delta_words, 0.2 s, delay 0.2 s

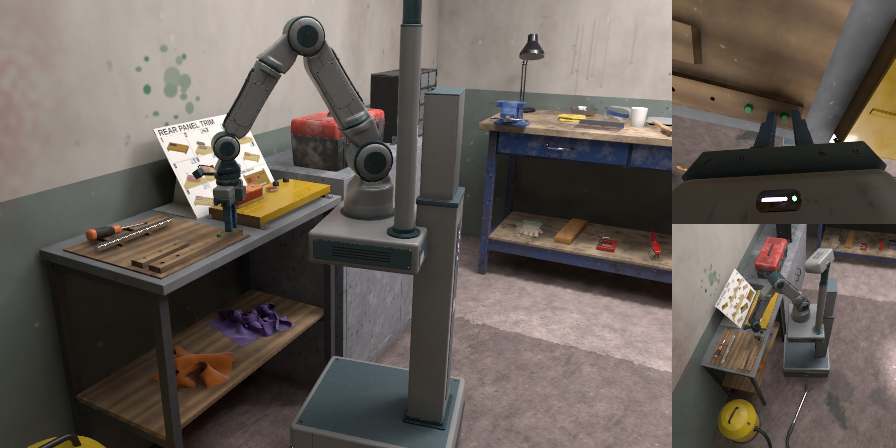R -292 544 1548, 1 100 0, 18 0 98, 23. Base. Camera 1433, 0 33 94, 100 0 0

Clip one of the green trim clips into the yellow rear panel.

R right 1 down 2 away 1 tipaway 0 close 23 B500500500
